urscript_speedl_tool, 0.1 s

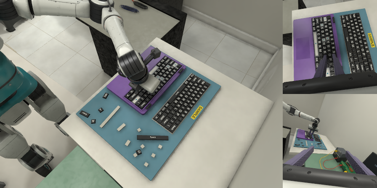R -424 442 -29, 93 19 31, 35 -29 -89, 128. L 18 655 411, 21 94 26, 77 0 -64, 22. Base. Camera 1559, -2 86 51, 100 2 0

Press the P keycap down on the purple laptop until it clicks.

speedl(in_tool([0.000, 0.000, 0.000, 0.00, 0.00, 0.00]), a=5) # right
rq_move(0) # right
speedl(in_tool([0.000, 0.000, 0.000, 0.00, 0.00, 0.00]), a=5) # left
rq_move(255) # left
set_base([0.000, 0.000, 0.00])
